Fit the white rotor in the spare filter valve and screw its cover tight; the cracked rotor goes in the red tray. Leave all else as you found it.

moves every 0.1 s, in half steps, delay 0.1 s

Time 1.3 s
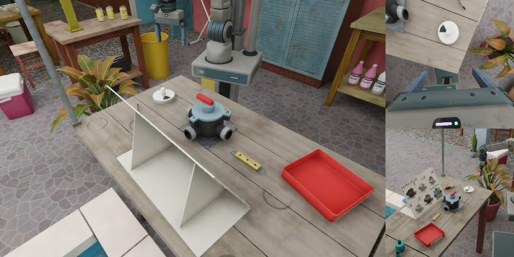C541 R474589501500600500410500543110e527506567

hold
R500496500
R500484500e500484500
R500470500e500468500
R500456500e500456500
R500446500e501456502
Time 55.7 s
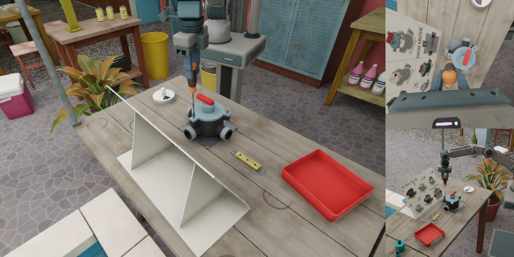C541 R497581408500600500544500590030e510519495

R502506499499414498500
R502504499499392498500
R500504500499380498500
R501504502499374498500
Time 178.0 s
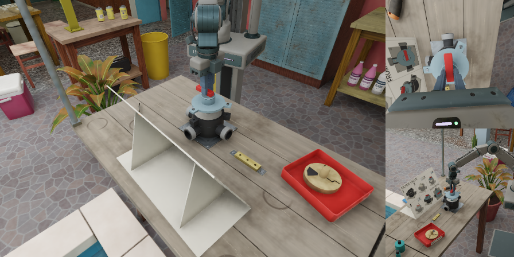C541 R509603421500600500574500567018e515509501

hold
R500502500
R500506500
R500510500
R500510500
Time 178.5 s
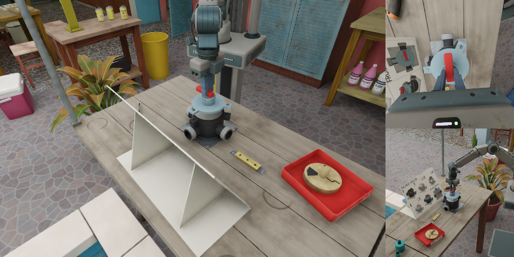C541 R509605421500600500574500567018e515510501

R500514500
R499518502
R499524502
R500528500e492512492
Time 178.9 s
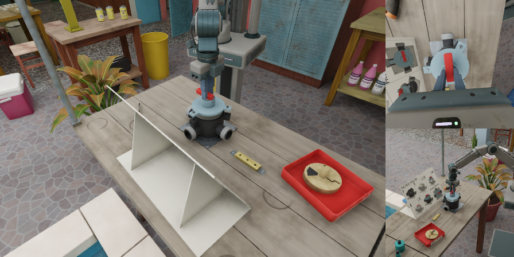C541 R509607421500600500574500567018e515510500

R500534500
R500532500
R500520500
R500506500
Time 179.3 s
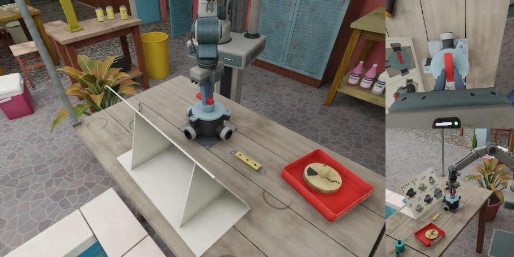C541 R509612421500600500574500567018e513513499

hold
hold
R498500501500498500500
R497500503
hold
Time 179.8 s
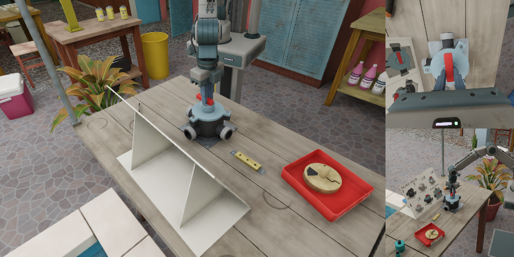C541 R508612421500600500574500568018e513513499

hold
R502500499
R504500499
R506500498
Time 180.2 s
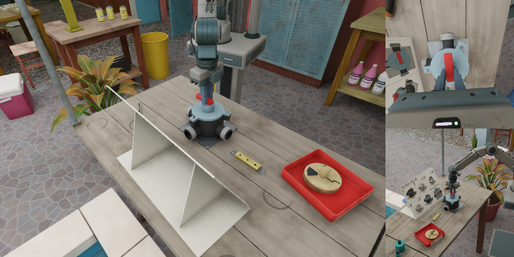C541 R508612421500600500574500568018e513512499

hold
R500500500
R498500501500500500527
hold
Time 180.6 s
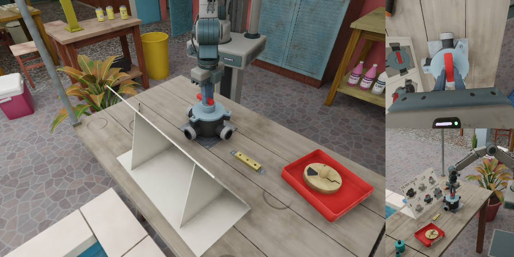C541 R509612421500600500574500568019e514512499

R498500501
hold
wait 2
R496482499
R488466501498502499520
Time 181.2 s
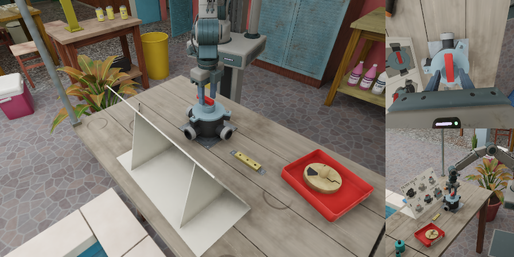C541 R509612421500600500574500568045e513512499

R468460505496508499500
R444470509493514498500
R417486508489520497500
R399504511486522496500
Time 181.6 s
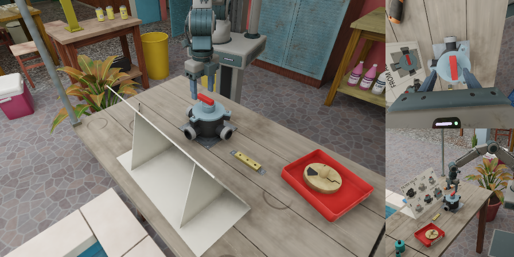C541 R501605422501600496578502563065e509508504

R392518513486524496500
R392526513486526496500
R392532513486526494500e436510518
R392532513484524494500e431516519
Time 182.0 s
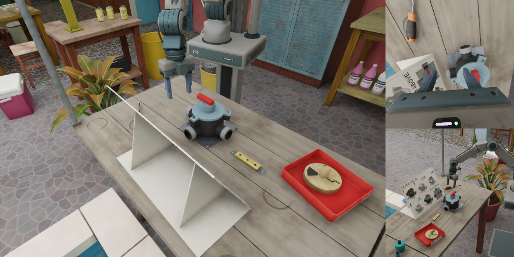C541 R479609425503599486588504548065e498509507

R392534513483524492500
R396538512485524492500
R399540509485526492500
R403544510487524491500
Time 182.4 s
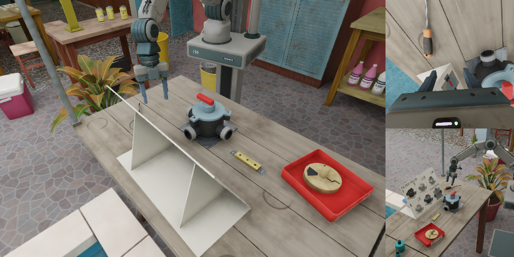C541 R459615427505597476594504534065e487513510

R418544510489520491500
R438536507490516493500
R466522503
hold
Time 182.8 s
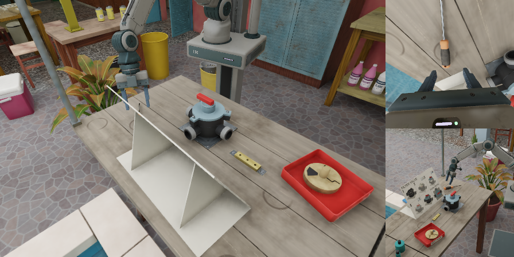C541 R441624429507594467598499518065e475522512

hold
hold
hold
R501518498500502500500
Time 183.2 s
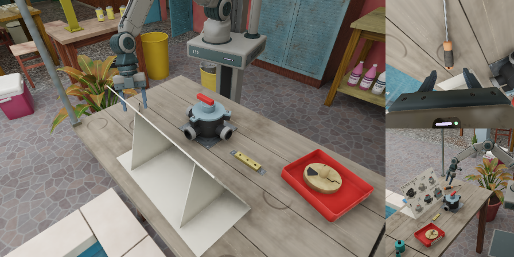C541 R441625429506594467598500518065e475522512

R500536494
R501552487500502500500
R500554484500502500500
R504552484500502500500
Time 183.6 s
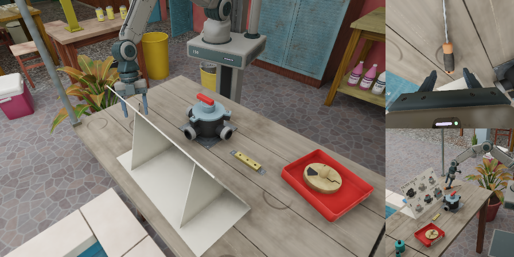C541 R441632427506594467599500517065e474525510

R504544486
R501532489
R500520494
R501510496
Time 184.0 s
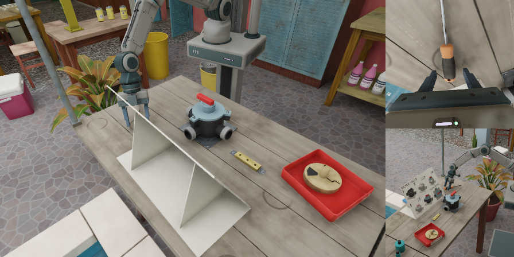C541 R441641425506594467599500516065e473533506

hold
hold
R499498502500500500460
R501500502500500500460
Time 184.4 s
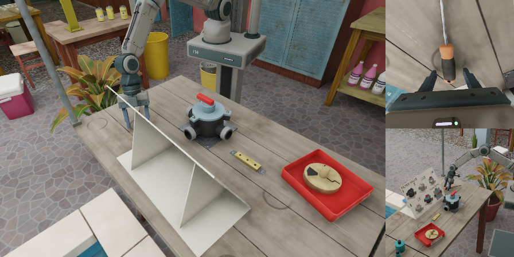C541 R442642424506594467599500516065e473534506

R500500500500500500460
R500500500500500500469
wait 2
R500482500
R502462501500498500500e501476512
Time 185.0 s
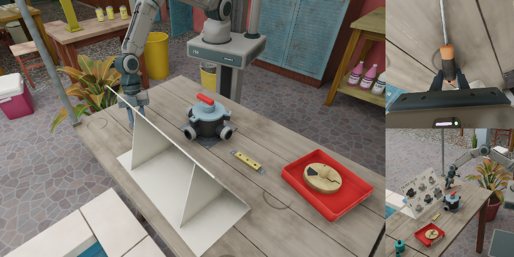C541 R441641425506594467599500516031e473533506

R508436506502488501500e507462517
R515420517507478502500e514452519
R528404525511466503500e522440525
R541400536513458503500
